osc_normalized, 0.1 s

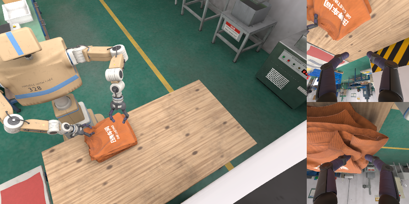R 335 133 884, -5 60 -80, -100 -8 0, 35, tips 0 -26 146, 0 25 146. L 514 330 1171, 35 -25 -90, 58 82 0, 45, tips 0 31 146, 0 -31 147. Base. Camera 1076 265 2178, -49 26 -83, 46 89 1

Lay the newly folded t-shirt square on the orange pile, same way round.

[0.000, 0.000, 0.000, 0.000, 0.000, 0.000, 0.46, 0.000, 0.011, 0.000, 0.000, -0.013, 0.000, 0.000, 0.000, 0.000, 0.000, 0.000, 0.000, 0.29, 0.000, 0.000, 0.000, 0.000, 0.000, 0.000, 0.000, 0.000, 0.000]
